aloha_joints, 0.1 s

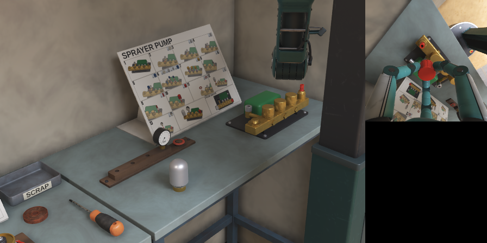R joints 52 16 104 -10 -82 -167, 334 -360 159, 0 1 -100, -38 93 1, 32, tips 0 -23 152, 22 13 152, -22 13 152. Torso joints 811. Base. Camera -556 896 707, 68 -59 -44, -67 -74 -3
[0.914, 0.287, 1.814, -0.173, -1.429, -2.909, 0.22, 0.000, -0.023, 0.152, 0.022, 0.013, 0.152, -0.022, 0.013, 0.152, 0.811, 0.000, 0.000, 0.000]

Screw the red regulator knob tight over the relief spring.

[0.987, 0.332, 1.720, -0.146, -1.372, -2.943, 0.12, 0.000, -0.011, 0.147, 0.004, 0.003, 0.143, -0.004, 0.003, 0.144, 0.811, 0.000, 0.000, 0.000]
